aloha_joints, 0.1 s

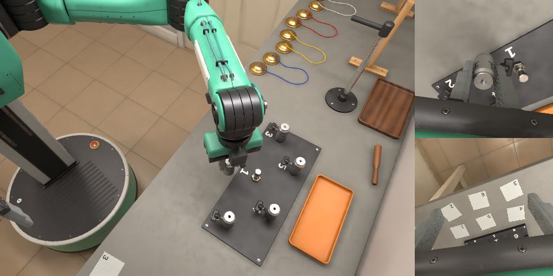R joints 107 28 -86 98 -73 99 -108, 551 -76 240, 0 0 -100, 0 100 0, 110. L joints 85 47 -77 81 85 -98 3, 678 345 95, -1 -1 -100, 50 86 -1, 27. Torso joints 578. Camera 845 105 694, -36 36 -86, 72 70 -1
[1.478, 0.821, -1.350, 1.413, 1.491, -1.709, 0.053, 0.25, 1.871, 0.484, -1.509, 1.715, -1.278, 1.728, -1.879, 1.00, 0.578]

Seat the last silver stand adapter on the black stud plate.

[1.499, 0.816, -1.343, 1.395, 1.492, -1.735, 0.136, 0.00, 1.871, 0.483, -1.510, 1.714, -1.278, 1.728, -1.880, 1.00, 0.578]
